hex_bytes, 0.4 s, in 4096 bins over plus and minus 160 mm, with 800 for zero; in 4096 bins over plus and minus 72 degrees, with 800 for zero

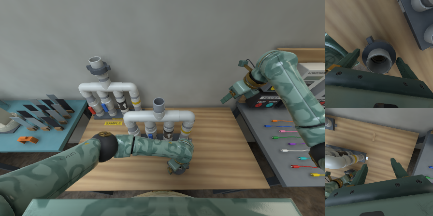R 316 386 382, -14 96 26, 90 1 43, 66. L 83 667 165, 0 100 0, 76 0 64, 104. Base. Head 0 50. Camera 1456, 0 77 64, 100 0 0

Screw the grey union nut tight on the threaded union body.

80080080080080080066C8058028347FE7F9807548800800800800800
